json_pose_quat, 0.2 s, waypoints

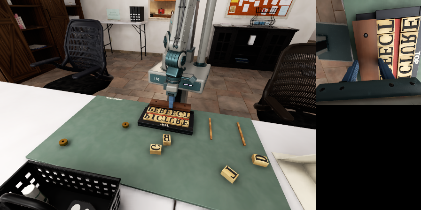R 345 94 70, 0 0 -100, 99 16 0, 48. Base. Camera 927 263 476, -75 -32 -57, -40 92 1
{"arm": {"position": [0.345, 0.094, 0.070], "rotation": [0.000, -0.647, -0.763, 0.001], "gripper": 0.048}, "base": [0.000, 0.000, 0.000]}

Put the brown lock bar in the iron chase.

{"arm": {"position": [0.345, 0.094, 0.065], "gripper": 0.038}}
